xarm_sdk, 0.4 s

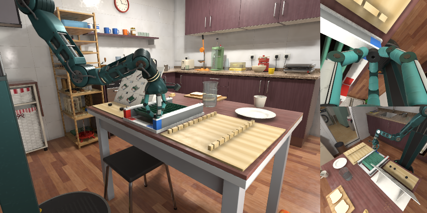R 408 -347 85, -1 0 -100, -100 -8 1, 22, tips 0 -20 152, 16 9 153, -16 9 153. Base. Camera -55 -935 322, 61 75 -26, 77 -64 -2
arm.set_servo_cartesian([407.8, -347.0, 85.5, 179.7, 0.1, -85.3])
arm.set_gripper_position(127)
arm.move_thumb(0.0, -20.4, 152.3)
arm.move_index(16.4, 9.5, 152.8)
arm.move_middle(-16.3, 9.4, 152.9)
base.move(0.0, 0.0, 0.0)

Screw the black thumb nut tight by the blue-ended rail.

arm.set_servo_cartesian([407.9, -347.2, 86.5, 179.8, 0.0, -115.3])
arm.set_gripper_position(139)
arm.move_thumb(0.0, -21.4, 152.3)
arm.move_index(17.7, 10.6, 152.6)
arm.move_middle(-17.3, 9.4, 153.0)
base.move(0.1, 0.0, 0.0)
